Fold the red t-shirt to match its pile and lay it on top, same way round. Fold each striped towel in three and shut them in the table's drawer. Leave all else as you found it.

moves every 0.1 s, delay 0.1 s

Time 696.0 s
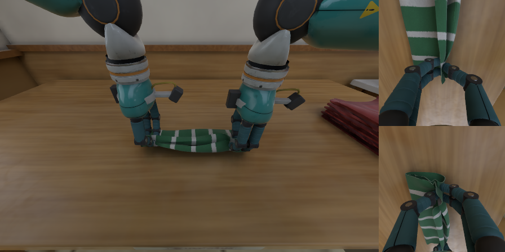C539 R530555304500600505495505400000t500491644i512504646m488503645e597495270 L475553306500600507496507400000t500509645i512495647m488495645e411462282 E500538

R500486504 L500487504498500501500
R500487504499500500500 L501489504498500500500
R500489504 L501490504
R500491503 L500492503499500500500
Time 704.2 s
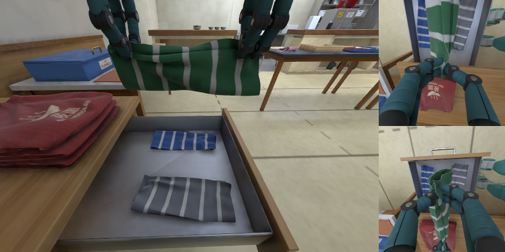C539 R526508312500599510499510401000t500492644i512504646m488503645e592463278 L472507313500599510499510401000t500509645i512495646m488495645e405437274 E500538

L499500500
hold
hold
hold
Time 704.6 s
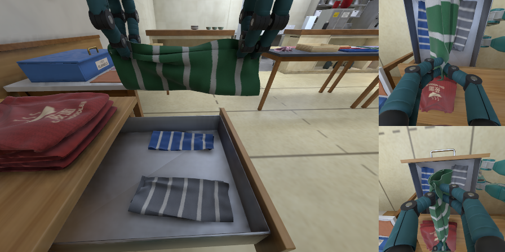C539 R526508312500599510499510401000t500492644i512504646m488503645e592463278 L472507313500599510499510401000t500509645i512495646m488495645e405437275 E500538

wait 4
E500506
E500525
E500548
E500558
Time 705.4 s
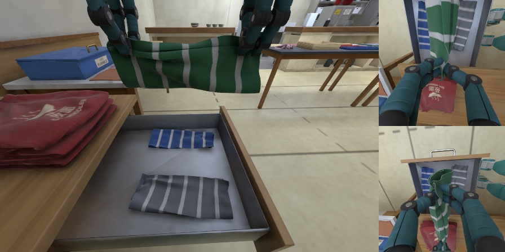C540 R526507312500599510499510401000t500492644i512504646m488503645e592462278 L472506313500599510499510401000t500509645i512495646m488495645e405437275 E500540

E500546
hold
hold
hold
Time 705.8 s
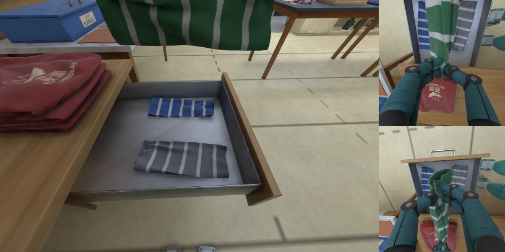C552 R526503315500599510499510401000t500492644i512504646m488503645e592458281 L472502315500599510500510401000t500509645i512495646m488495645e405432277 E500551

hold
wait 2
R499502501500500499500 L499502501
R497504502501499498500 L498504503501499500500
R496507504501499498500 L496508504
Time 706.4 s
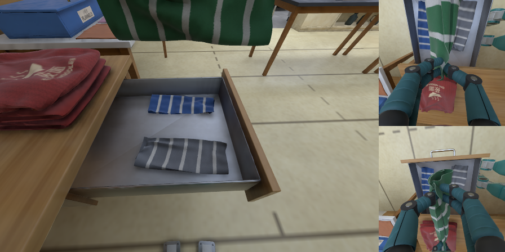C553 R525503315501599510499510401000t500492644i512504646m488503645e592458281 L472502316500599511500511401000t500509645i512495646m488495645e405432278 E500552

R495510505501499498500 L495511504500499500500
R495514505500499497500 L495513505500498500500
R495515506500499497500 L496515506
R495516506501499497500 L495517507500498500500
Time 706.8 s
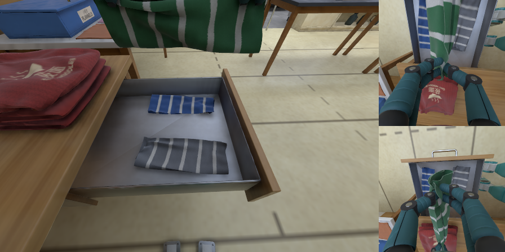C553 R524507317504599511502511401000t500492644i512504646m488503645e589459283 L470506317500599511502511401000t500509645i512495646m488495645e404435278 E500552

R494518506501498497500 L495518507500498500500
R494519507501498496500 L495519507500498500500
R495520508500498496500 L496520507500498500500
R495521508500498496500 L496521508500498500500
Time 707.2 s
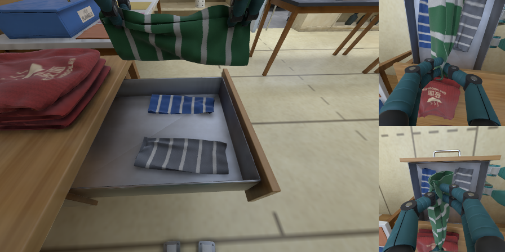C553 R522515320509599512505511401000t500492644i512504646m488503645e584462284 L468514320500599511504511401000t500509645i512495646m488495645e404439279 E500552

R496522509501498496500 L497522509501498500500
R497523509501499496500 L498523509501498500500
R498523509501499497500 L499524510500498500500
R499523510 L499524510500499500500
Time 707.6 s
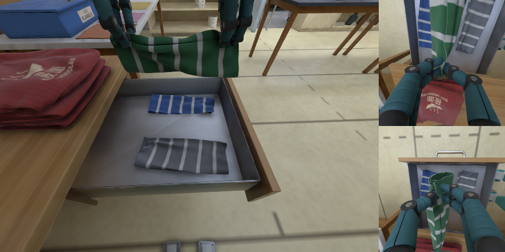C553 R520525323515598512508511401000t500492644i512504646m488503645e578466286 L467523324499599511508511401000t500509645i512495646m488495645e405445281 E500552

R499524511 L499525511e507511505
R499525512501500500500 L500525511501500500500
R499525511 L500524511
R499524510 L500524510501500500500
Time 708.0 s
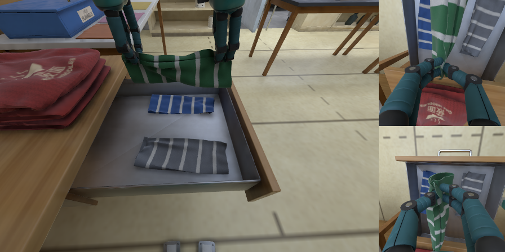C553 R520535328516598513509511401000t500492644i512504646m488503645e575471286 L466534329499599511508511401000t500509645i512495646m488495645e408450284 E500552

R499524509 L499525509
R499524508501500500500 L500524508501500500500
R499523507 L500524506
R499523505501500501500 L500523505501500500500
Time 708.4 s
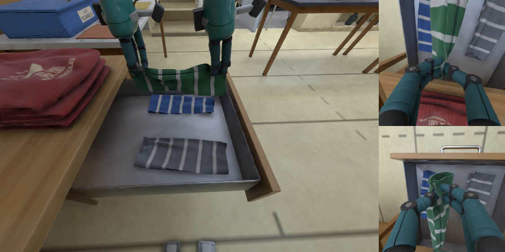C553 R520545332517598513509512401000t500492644i512504646m488503645e572477286 L466545333499599512509512401000t500509645i512495646m488495645e412457285 E500552

R500522504 L499522504501500500500
R500520503501500500500 L500521503
R499519503 L500520503501500500500
R499518503501500500500 L500518503
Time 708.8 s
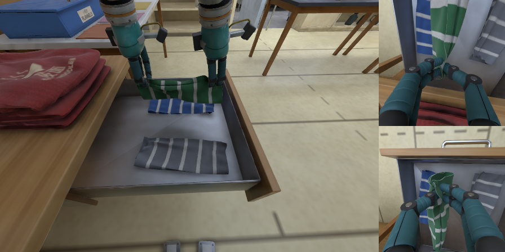C553 R520555334516598514509513401000t500492644i512504646m488503645e570482285 L466554335499599513509513401000t500509645i512495646m488495645e414464286 E500552

R500517502 L500517502501500500500
R500516502501500501500 L500516501
R500514501 L500515500
R500512501 L500512501
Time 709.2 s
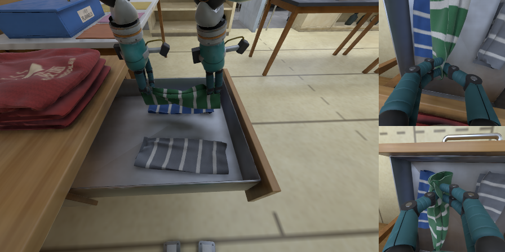C553 R519562335516598515509514401000t500492644i512504646m488503645e568485284 L466562336499599514508514401000t500509645i512495646m488495645e416469286 E500552

R499510500 L500509501501500500500
L500506500
hold
hold
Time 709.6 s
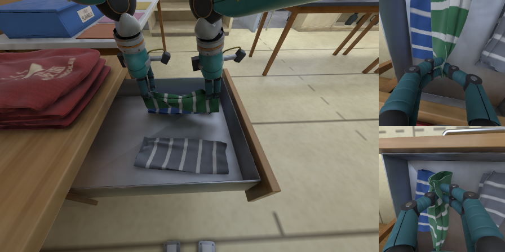C553 R519567335516598515509514401000t500492644i512504646m488503645e567488284 L466566336499599515509515401000t500509645i512495646m488495645e417471286 E500552

hold
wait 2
R500501500 L500500499
R500501499 L500500498
hold
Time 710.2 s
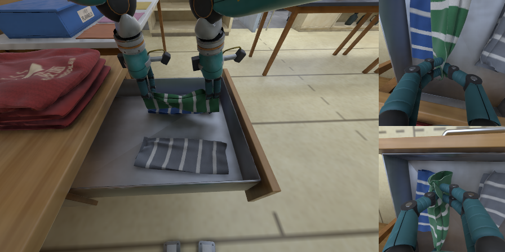C553 R519567335516598516509514401000t500492644i512504646m488503645e567488284 L466566336499599515509515401000t500509645i512495646m488495645e417471286 E500552

hold
L500500500
hold
hold
